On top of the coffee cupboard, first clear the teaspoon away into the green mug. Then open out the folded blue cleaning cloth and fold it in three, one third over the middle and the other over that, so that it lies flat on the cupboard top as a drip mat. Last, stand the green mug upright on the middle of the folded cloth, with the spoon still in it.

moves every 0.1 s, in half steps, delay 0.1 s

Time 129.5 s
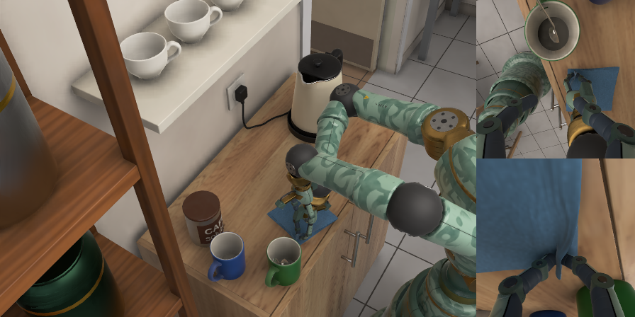C547 R514778440474595483554500416000t500496598i500507599e549725505 L514735424500600500445500584029t500520596i500480596e557674380

Rt500506497i500491496
Rt500512494i500482491
Rt500518490i500475485
R502496499t500519489i500473483
R504488499
R502478508501512498500
R501470525502530493500
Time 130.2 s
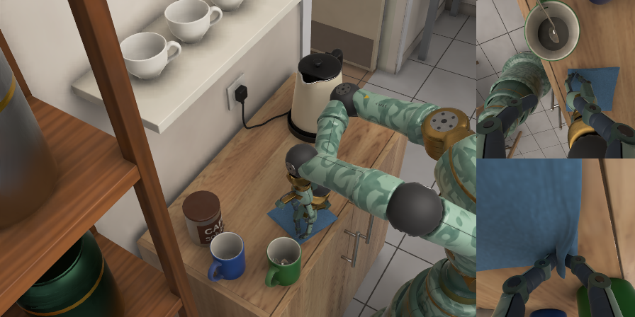C547 R514777440474595483554500416000t500497598i500507599e549725505 L514735424500600500445500584029t500520596i500480596e557674380

R502470541503548489500
R504474555502564485500
R508478560501572483500
R512482561501572483500
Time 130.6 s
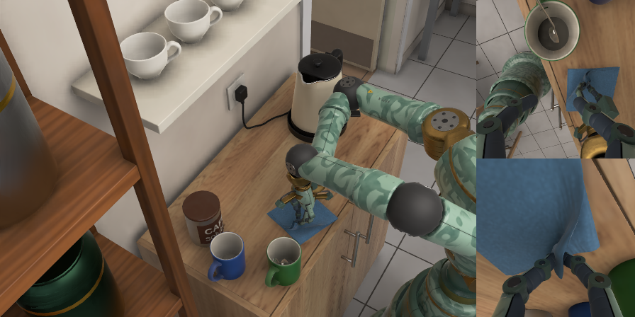C547 R514771449478597493523498403000t500497598i500507599e551722508 L514735424500600500445500584029t500520596i500480596e557674380

R520484559499572484500 L503510503
R529486556497574484500 L503528511497500505500e486522508
R535486554495574483500 L504548520495500510500e479536513
R540488549493572483500 L504566528493500512500e474550518
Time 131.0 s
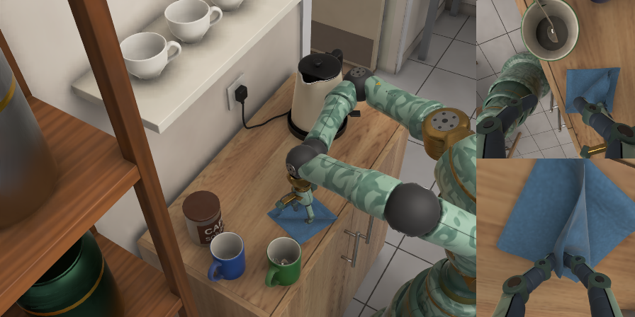C547 R519768464491600502461498408000t500497598i500507599e560719515 L514739426497600498445500584029t500520596i500480596e554678381

R544488541492572481500 L505576532491500513500e472560525
R547490532492572480500 L506578534491502513500e473566529
R551490522494570479500 L505578532492502515500e475574528
R555490515493570477500 L505578532492500515500e480580531
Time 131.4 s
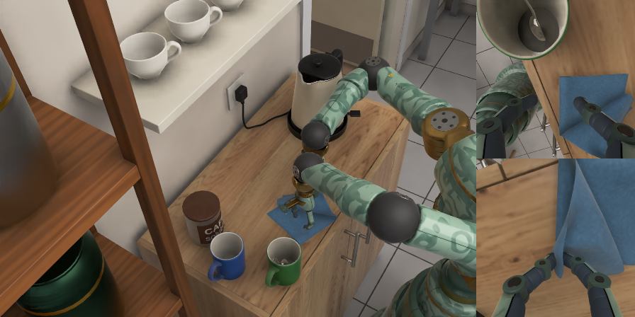C547 R527766472504600498423502436000t500498598i500507599e568716520 L514754432489599493446500584029t500520596i500480596e550688385

R557490508492570475500 L505572530491500513500e490574535
R557490504490570474500 L503558524493500511500e495560533
R552490501491564478500 L503536516496500507500e499542519
R544492501494552481500 L504514505
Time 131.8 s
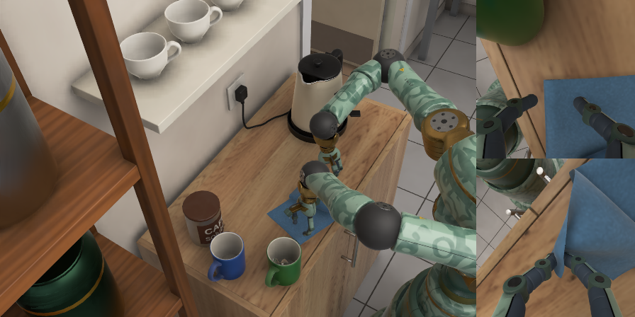C547 R541764475520597483402518489000t500498598i500507599e580713524 L514770440479597486446500584029t500520596i500480596e547704392

R532496501496534487500
R515496500498516494500
R504498499
hold
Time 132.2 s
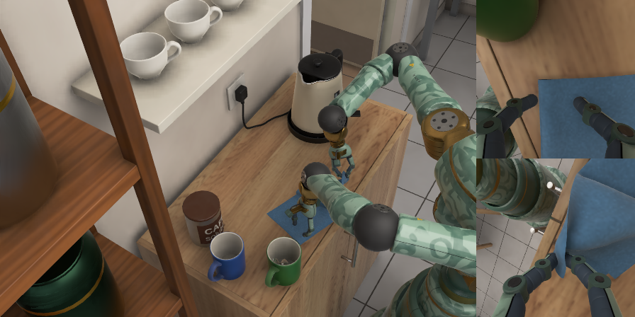C547 R546763475523594477404526510000t500498598i500507599e584711525 L514771440479597486446500584029t500520596i500480596e547705392

hold
hold
L511510495503494503500e496516493
L516522491506490505500e493526483
L515526489506490505500e493528485
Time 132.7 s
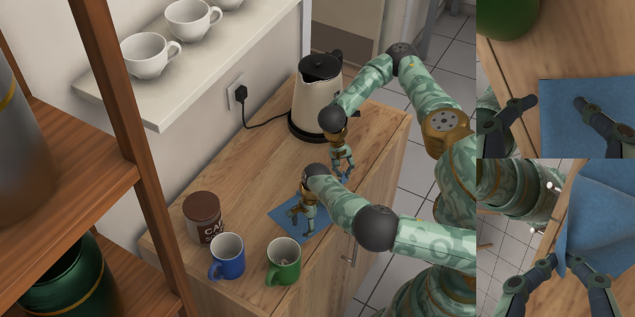C547 R546763475523594477404526510000t500498598i500507599e584711525 L515773439478597487443498582029t500520596i500480596e546707390

L512524492505490503500e497524489
L509520495e498522494
L505514496e499522496
L502508499501500502500
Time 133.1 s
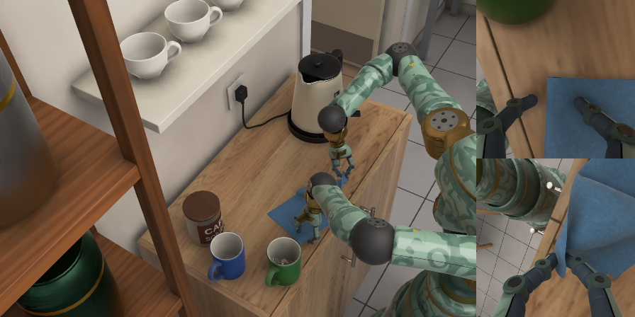C547 R546763475523594477404526510000t500498598i500507599e584711525 L517778438477597488439495579029t500520596i500480596e546712388

L502502499
hold
Li500500501
Lt500496501i500504501
hold
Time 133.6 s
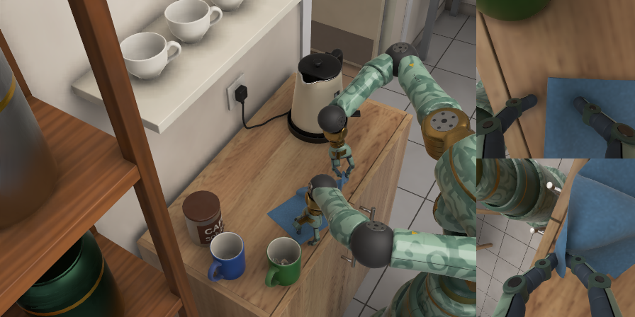C547 R546763475523594477404526510000t500498598i500507599e584711525 L517779438476596488439495579028t500519596i500480596e546712388

L501502498t500495500i500505500
Lt500494500i500505500
Lt500494500i500505500
Lt500495500i500505500
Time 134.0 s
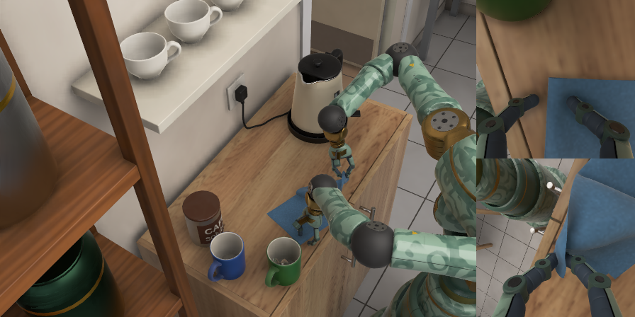C547 R546763475523594477404526510000t500498598i500507599e584711525 L517779438476596488439495579019t500512597i500482597e546712388

L502502499t500494500
Lt500494500i500505500
Lt500494499
Lt500494499i500499500
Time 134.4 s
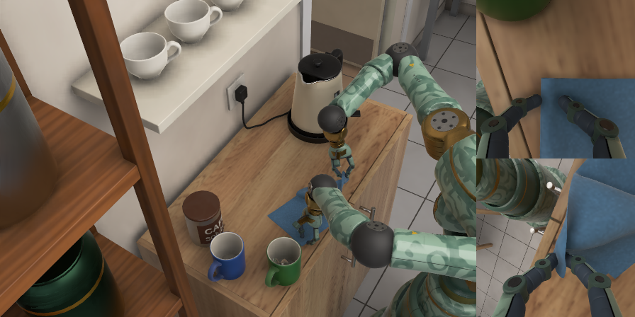C547 R546763475523594477404526510000t500498598i500507599e584711525 L517779438476596488439495579009t500506597i500485596e546712388

L501500498500500500500t500495500i500498500
R502498499 L504490499499498498500t500496500
R501496504 L504476499496496495500t500496500
R498490513500500506500 L504458499500490492500t500498498i500504499
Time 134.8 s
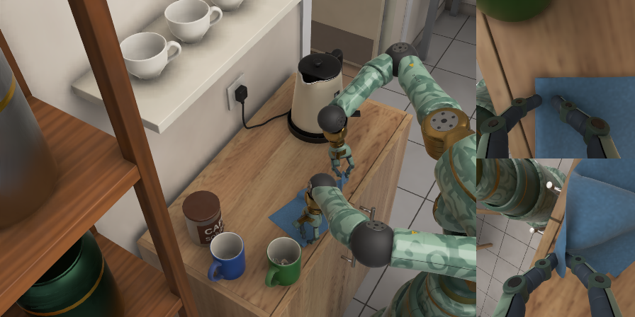C547 R546763475523594477404526510000t500498598i500507599e584711525 L517778438478597487438496579006t500501596i500484596e546712388

R496484520500500513500 L506442500505482488500t500494496i500513496
R493476525499500517500 L511428501514472483500t500498501i500504501
R490470528498500520500 L513418502521464479500t500501502i500502501
R483458541499500525500e545496503 L518416503525456480500t500504501i500502501
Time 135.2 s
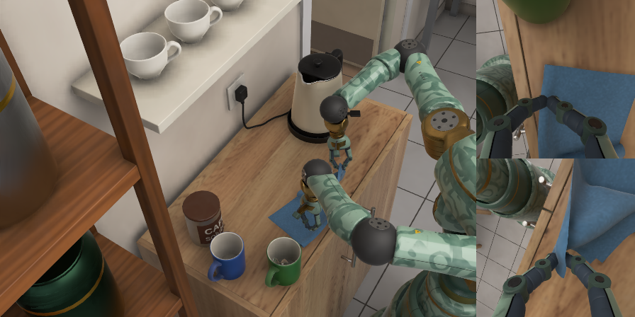C547 R543759481512596475402515509000t500498598i500507599e591709526 L519762439493599493423499564000t500498596i500488597e546706385

R476448553506500527500 L523418506526450482500i500505500
R469446557520500517500 L530428510525444486500i500505500
R467448556529500506500 L533442511522440489500i500505500
R468456547531500499500 L528458508517448493500i500505500
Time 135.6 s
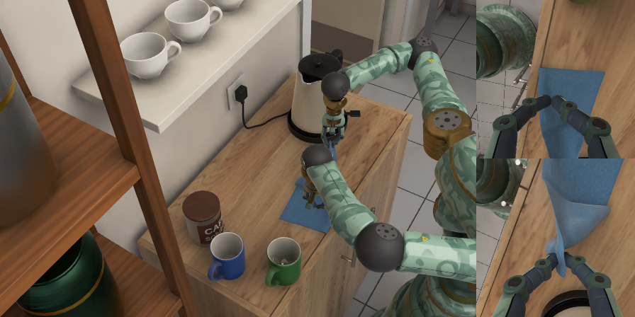C547 R536748494499599487400500510000t500498598i500507599e594709526 L525747442502599511404499527000t500502596i500492597e546700378

R475466535527500498500 L521470506511462497500i500506500
R487480519515500500500 L513482502508480498500t500498499i500505498
Lt500491496i500513493
R504498499502500499500 Lt500494498i500507496
